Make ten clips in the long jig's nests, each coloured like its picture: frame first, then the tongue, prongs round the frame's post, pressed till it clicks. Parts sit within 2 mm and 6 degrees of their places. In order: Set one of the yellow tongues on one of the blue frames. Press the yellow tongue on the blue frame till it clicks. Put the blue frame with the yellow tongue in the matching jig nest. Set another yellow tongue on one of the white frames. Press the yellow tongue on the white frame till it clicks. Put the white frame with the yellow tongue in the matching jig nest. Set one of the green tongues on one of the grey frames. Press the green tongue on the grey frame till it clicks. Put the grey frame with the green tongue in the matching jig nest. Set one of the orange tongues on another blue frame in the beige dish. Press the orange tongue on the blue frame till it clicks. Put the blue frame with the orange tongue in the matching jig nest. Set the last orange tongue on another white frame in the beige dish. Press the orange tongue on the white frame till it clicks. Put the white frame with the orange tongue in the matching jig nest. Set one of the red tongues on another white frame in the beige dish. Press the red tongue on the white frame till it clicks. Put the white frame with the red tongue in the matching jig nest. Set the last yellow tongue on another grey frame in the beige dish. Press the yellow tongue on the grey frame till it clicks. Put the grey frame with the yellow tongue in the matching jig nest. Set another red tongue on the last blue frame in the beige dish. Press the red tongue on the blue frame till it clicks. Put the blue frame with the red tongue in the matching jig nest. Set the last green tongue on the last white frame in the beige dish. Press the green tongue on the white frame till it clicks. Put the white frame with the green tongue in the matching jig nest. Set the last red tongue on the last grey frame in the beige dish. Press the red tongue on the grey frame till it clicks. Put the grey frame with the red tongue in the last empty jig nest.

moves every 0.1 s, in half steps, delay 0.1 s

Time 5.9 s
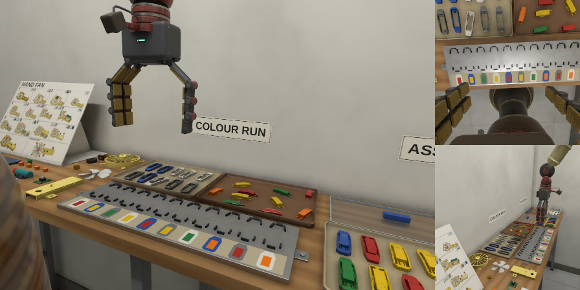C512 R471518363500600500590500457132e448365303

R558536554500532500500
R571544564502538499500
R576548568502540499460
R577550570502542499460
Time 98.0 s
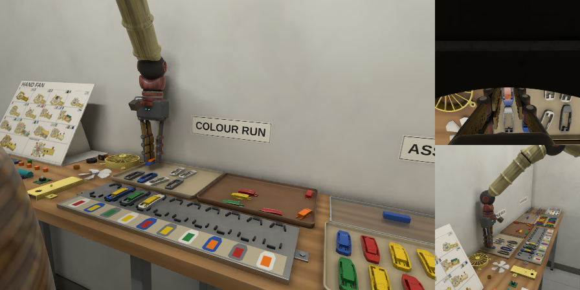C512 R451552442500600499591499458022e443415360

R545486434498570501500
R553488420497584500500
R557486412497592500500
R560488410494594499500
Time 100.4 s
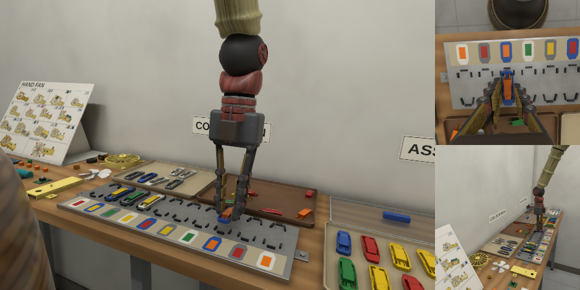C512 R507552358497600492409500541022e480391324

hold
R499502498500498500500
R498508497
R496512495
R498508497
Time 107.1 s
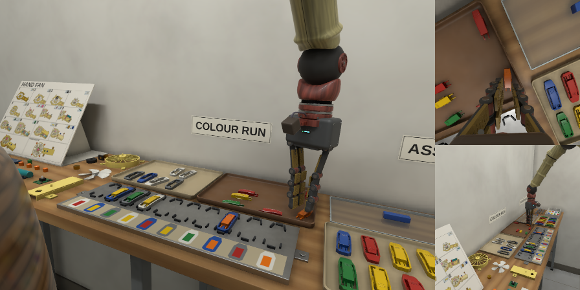C512 R548554370500600500567500426016e499404325

R499508498
R497506500
R497506500
R497506500
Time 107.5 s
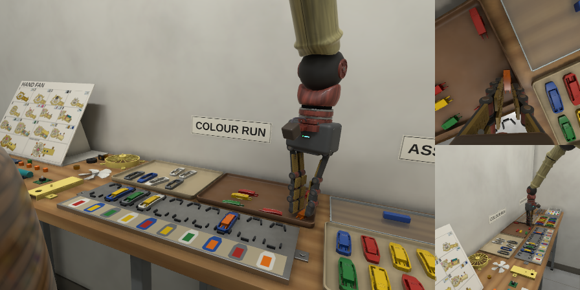C512 R548557370500600500567500426016e500406325

R499504498
hold
hold
hold
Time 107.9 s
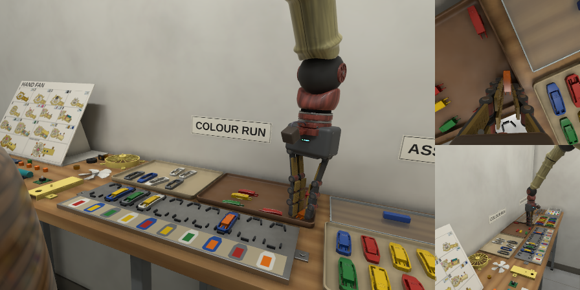C512 R548558370500600500567500426016e500407325

R497496500500498500492
hold
hold
hold
hold
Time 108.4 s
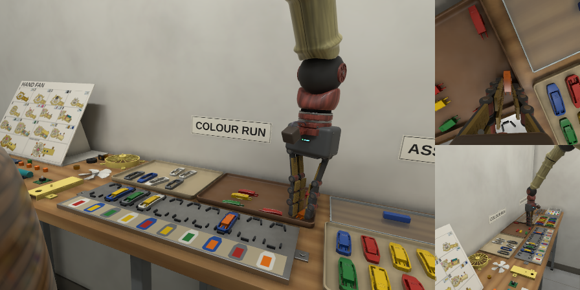C512 R548558370500600500568500427015e500407325

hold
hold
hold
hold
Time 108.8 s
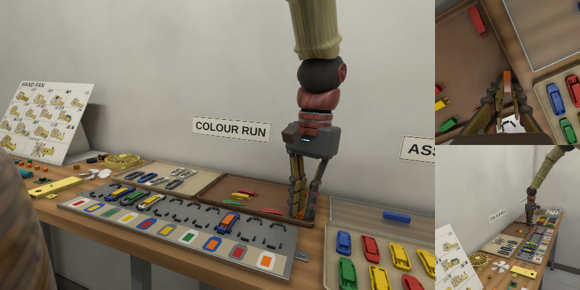C512 R548558370500600500568500427013e500407325

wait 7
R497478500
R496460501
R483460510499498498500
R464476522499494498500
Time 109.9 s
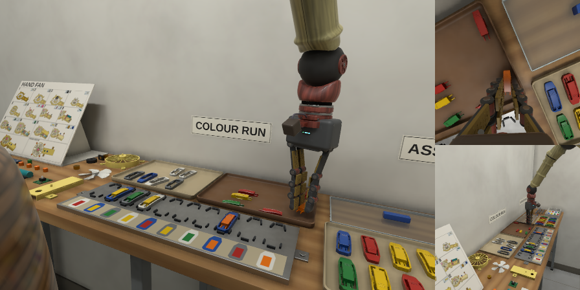C512 R548553370500600500568500427014e499404325

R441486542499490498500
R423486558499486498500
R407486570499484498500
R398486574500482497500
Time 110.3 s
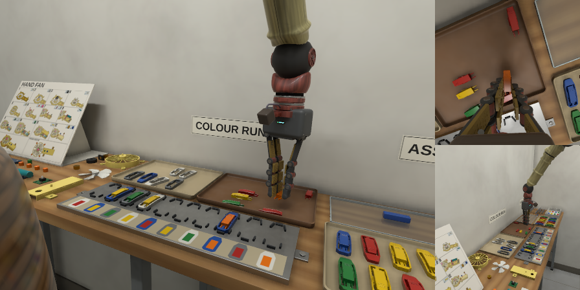C512 R533550382502600499575498433014e488401331

R395490576500482497500
R395492576499482498500
R396494578499482498500
R396496578499480498500
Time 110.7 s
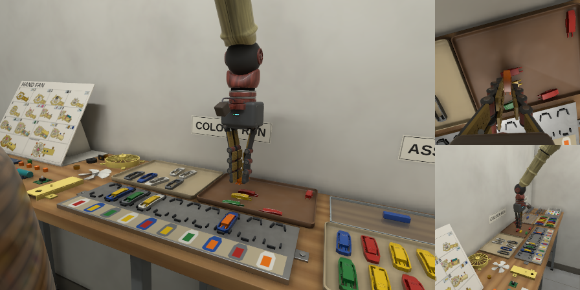C512 R511549398504600498583495444013e475401340

R396500578499480498500
R398502577499482498500
R399504576499482498500
R401506574500482500500
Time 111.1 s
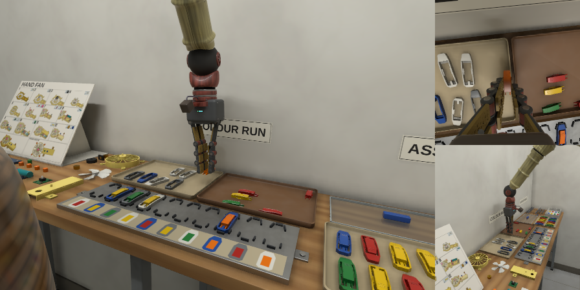C512 R490550415507600497589492456013e462405349

R406508568500482500500
R419508558500486500500
R441508544502490499500
R462506529502492499500
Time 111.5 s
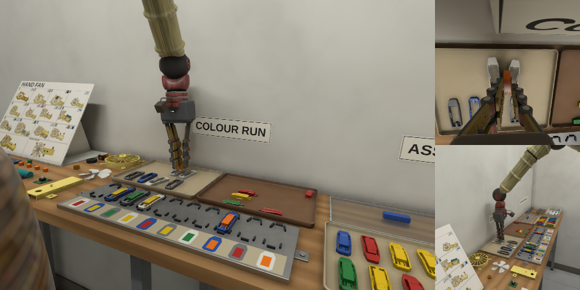C512 R473552429508600496593491465013e451411356

R483504510
R496498501
hold
hold
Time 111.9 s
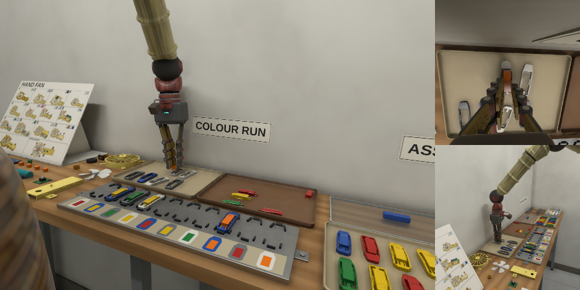C512 R470553430509600497594491467013e450412357

hold
hold
R503496498
R505496496
hold
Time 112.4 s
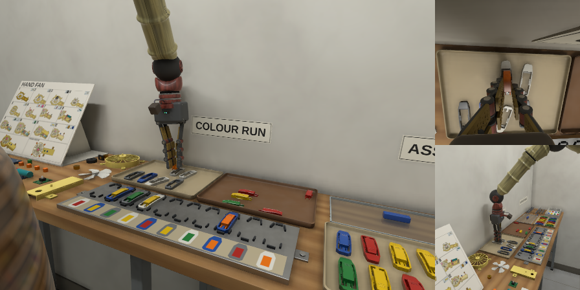C512 R470553430509600497594491467013e450412357

hold
hold
R500504497
R500512497
R500514497
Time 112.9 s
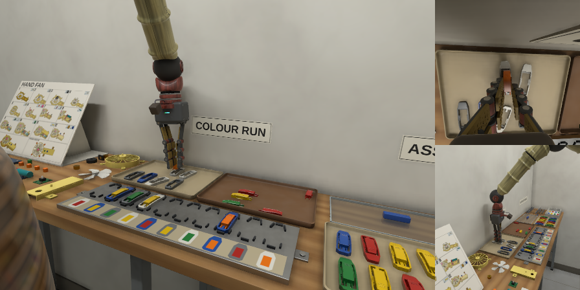C512 R471554430509600497594491467013e450413357

R500508497
R500504497
hold
R498502497
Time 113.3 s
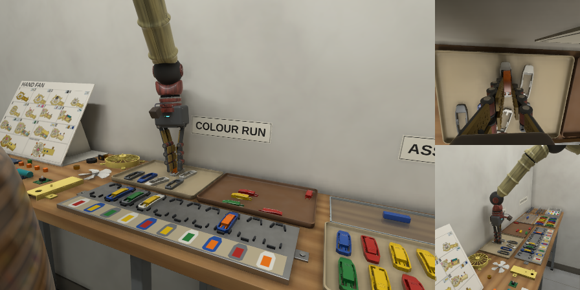C512 R471556430509600497594491467013e450414358

R496502498
R494502499
R494502499
R496500498
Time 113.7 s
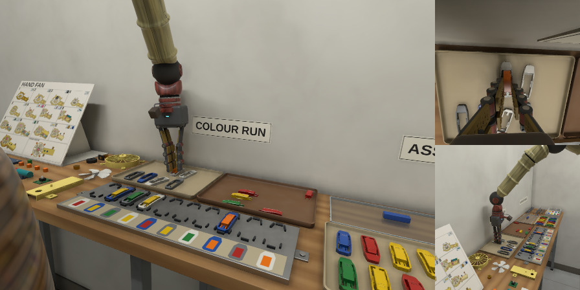C512 R470556431509600497594491467013e450414358

hold
hold
R499500496
R501498494500500500510
R501498494498500501506
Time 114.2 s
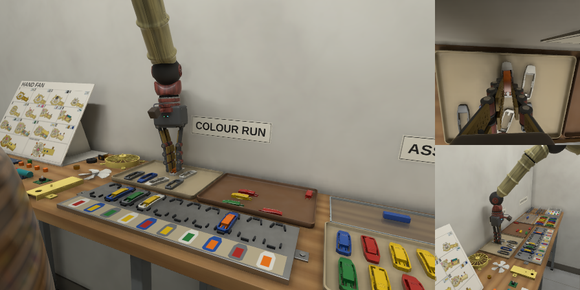C512 R470556431509600497594491467013e450414358

hold
hold
hold
R500492497
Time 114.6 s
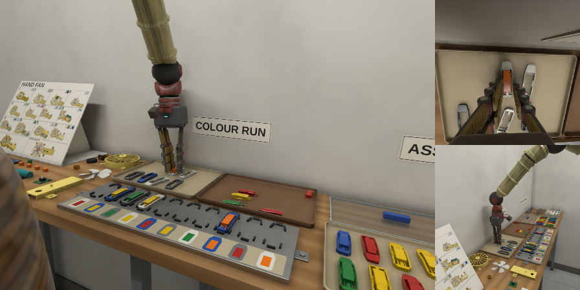C512 R470556430508600496594491467019e450414358

R502488499
R507486512501500502500
R514490522502502503500
R512494519502502503500
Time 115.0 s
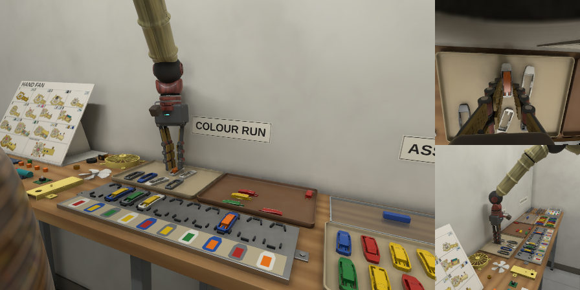C512 R471555433507600497594492467020e451415359

hold
hold
R501494494500500500487
hold
